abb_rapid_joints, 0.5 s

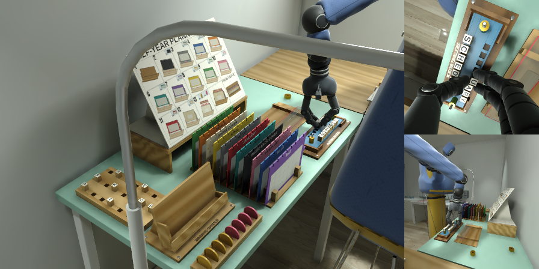R joints 100 66 -130 124 -70 -11 121, 490 -458 56, -12 -10 -99, 90 40 -15, 5, tips 0 -14 176, 15 12 178, -15 15 178. Torso joints 811. Base. Camera -74 765 856, 56 -61 -56, -74 -67 0
MoveAbsJ [100.0,65.6,-130.0,124.0,-70.3,-11.1,121.5], vmax, fine, tool0;
g_MoveTo 5.2;
Set_thumb [0.0,-14.2,176.1];
Set_index [15.2,12.3,177.5];
Set_middle [-15.2,14.8,177.8];
Set_torso [811.2];
Set_base [0.0,0.0,0.0];

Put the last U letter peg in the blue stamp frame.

g_MoveTo 12.7;
Set_thumb [0.0,-18.3,176.1];
Set_index [15.2,16.5,177.5];
Set_middle [-15.2,18.8,177.7];
